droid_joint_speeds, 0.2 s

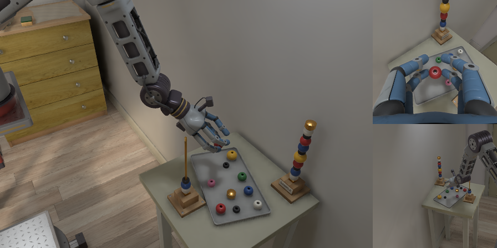R joints 38 52 109 0 -29 90, 751 -435 156, 59 -46 -66, -62 -79 0, 23, tips 18 -19 147, 18 20 147, -18 22 148, -18 -21 147. Torso joints 552. Camera 297 -957 761, 42 66 -62, 84 -54 0

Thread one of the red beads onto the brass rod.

[0.15, -0.41, 0.14, 0.03, 0.27, -0.01, 0.81, 0.000, 0.000, 0.000, 0.000, 0.000, 0.000, 0.000, -0.005, -0.002, 0.000, 0.000, 0.000, 0.000]
